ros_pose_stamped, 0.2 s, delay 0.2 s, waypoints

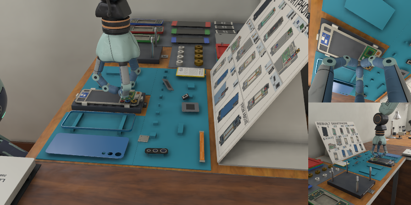R 395 -58 33, 1 -1 -100, 100 -6 1, 8, tips 0 -12 132, 9 6 131, -11 6 132. Base. Camera 559 -768 399, -11 87 -47, 99 12 0
pose: {position: {x: 0.3950, y: -0.0581, z: 0.0328}, orientation: {x: 0.727, y: 0.686, z: 0.001, w: 0.007}}
gripper: {position: 0.0076}
thumb: {thumb_x: 0.0000, thumb_y: -0.0122, thumb_z: 0.1321}
index: {index_x: 0.0094, index_y: 0.0057, index_z: 0.1314}
middle: {middle_x: -0.0106, middle_y: 0.0062, middle_z: 0.1316}
base: {forward: 0.0000, left: 0.0000, turn_left: 0.000}

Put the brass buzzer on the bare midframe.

pose: {position: {x: 0.3158, y: -0.0271, z: 0.0278}, orientation: {x: 0.715, y: 0.699, z: 0.000, w: 0.002}}
gripper: {position: 0.0049}
thumb: {thumb_x: 0.0000, thumb_y: -0.0124, thumb_z: 0.1317}
index: {index_x: 0.0076, index_y: 0.0047, index_z: 0.1303}
middle: {middle_x: -0.0095, middle_y: 0.0056, middle_z: 0.1310}
base: {forward: -0.0005, left: 0.0004, turn_left: 0.000}
